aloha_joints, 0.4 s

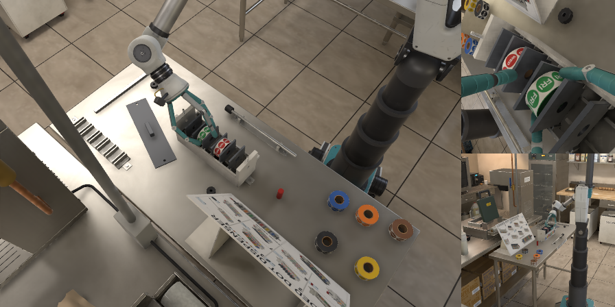R joints 7 79 -47 68 -33 69 -126, 392 -457 95, 15 73 -66, -13 -65 -75, 59, tips 0 -35 199, 32 17 200, -32 17 200. Torso joints 537. Base. Camera 855 -137 998, -43 -22 -88, -48 87 1
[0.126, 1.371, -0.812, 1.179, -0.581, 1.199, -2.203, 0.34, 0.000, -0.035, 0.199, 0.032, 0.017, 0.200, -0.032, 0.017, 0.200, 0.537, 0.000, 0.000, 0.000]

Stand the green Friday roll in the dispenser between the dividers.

[0.125, 1.374, -0.811, 1.186, -0.581, 1.195, -2.199, 0.43, 0.000, -0.054, 0.199, 0.028, 0.030, 0.198, -0.028, 0.029, 0.197, 0.537, 0.000, 0.000, 0.000]
